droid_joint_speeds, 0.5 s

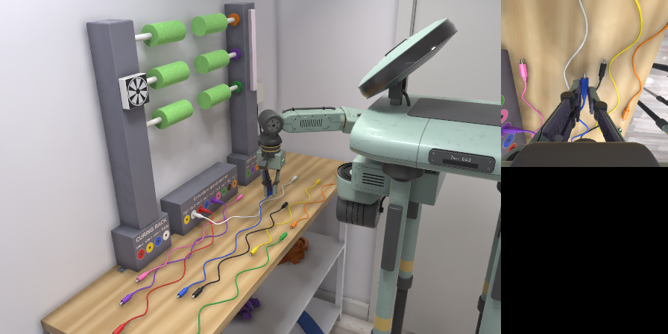R joints 87 109 -70 126 116 -94 127, 562 -114 71, 1 -2 -100, -99 -11 -1, 11. Torso joints 580. Base. Camera -66 1091 753, 46 -79 -40, -87 -49 -3

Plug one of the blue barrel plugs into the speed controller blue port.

[-0.29, -0.03, 0.06, -0.11, 0.00, -0.11, -0.48, 1.00, 0.000, 0.000, 0.000, 0.000]
